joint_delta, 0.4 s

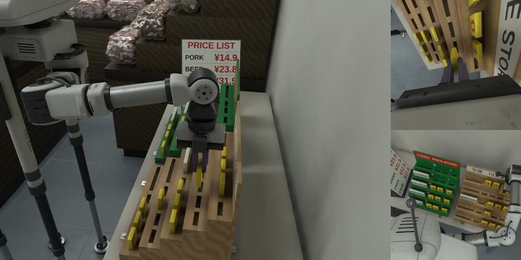R joints 76 104 -83 83 -78 98 -81, 719 -307 292, 1 -1 -100, 100 0 1, 11. Torso joints 685. Base. Camera 761 -900 783, -8 84 -54, 99 11 3

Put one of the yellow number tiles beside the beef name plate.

R498502502515504499517489
